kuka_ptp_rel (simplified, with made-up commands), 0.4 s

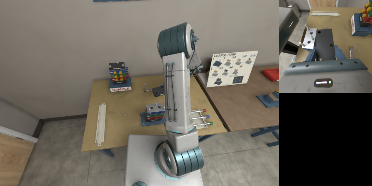R joints -16 41 -45 112 54 88 12, 455 0 238, -23 66 -71, 94 33 0, 58. Torso joints 605. Base. Camera -3 153 808, 59 2 -80, 3 -100 0

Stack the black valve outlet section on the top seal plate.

PTP_REL {A1 -3.37, A2 -5.40, A3 -1.89, A4 8.72, A5 4.14, A6 -5.22, A7 3.53}
GRIP(47.7)
